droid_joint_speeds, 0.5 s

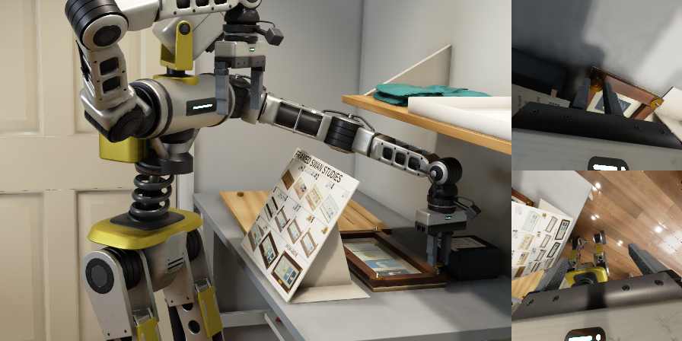R joints 147 43 -106 114 -44 97 -113, 304 -157 434, 0 0 -100, 0 -100 0, 110. L joints 71 28 -77 46 -105 81 -16, 586 276 62, 0 0 -100, -56 -83 0, 24. Torso joints 450. Base. Camera 1039 -1373 600, -49 85 -20, 86 50 3

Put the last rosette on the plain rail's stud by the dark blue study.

[0.00, 0.00, 0.00, 0.00, 0.00, 0.00, 0.00, 0.00, -0.03, -0.08, 0.00, -0.14, 0.00, -0.06, -0.06, 0.82, 0.000, 0.000, 0.000, 0.000]
